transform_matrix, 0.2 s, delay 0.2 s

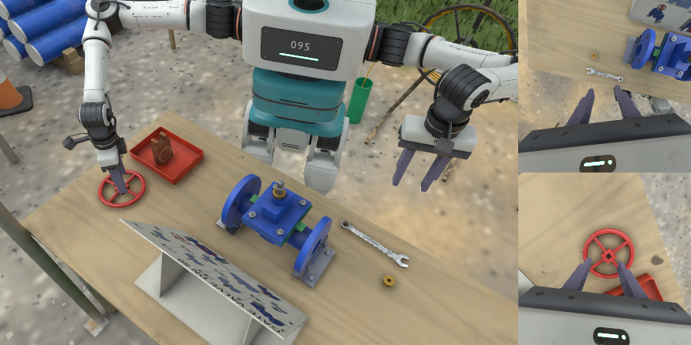R 413 -457 58, 0 0 -100, -86 -51 0, 62. L 420 307 316, 0 0 -100, 0 -100 0, 50. Base. Camera 991 87 962, -61 -13 -78, -24 97 3
right matrix: 0.506 -0.862 0.002 0.413 -0.862 -0.506 0.000 -0.457 0.001 -0.002 -1.000 0.058; gripper: 0.062
left matrix: 1.000 0.000 -0.003 0.420 0.000 -1.000 -0.001 0.307 -0.003 0.001 -1.000 0.316; gripper: 0.050
base: 0.000 0.000 0.000

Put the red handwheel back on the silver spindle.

right matrix: 0.521 -0.853 0.002 0.409 -0.853 -0.521 -0.001 -0.471 0.002 -0.001 -1.000 0.053
left matrix: 1.000 0.000 -0.003 0.420 0.000 -1.000 0.000 0.307 -0.003 0.000 -1.000 0.316
